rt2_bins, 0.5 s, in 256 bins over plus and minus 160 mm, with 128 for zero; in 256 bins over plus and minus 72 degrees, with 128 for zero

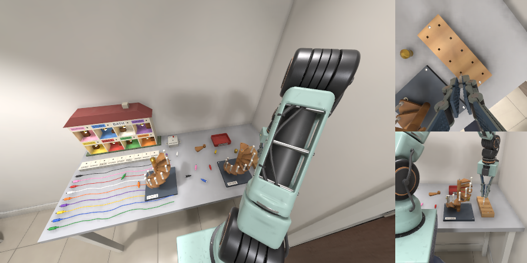R 396 -341 122, 4 -2 -100, -45 -89 0, 8. Base. Camera 2 118 729, 73 -15 -67, -21 -98 0

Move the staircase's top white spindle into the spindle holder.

0 129 129 111 128 129 128 255 128 128 128
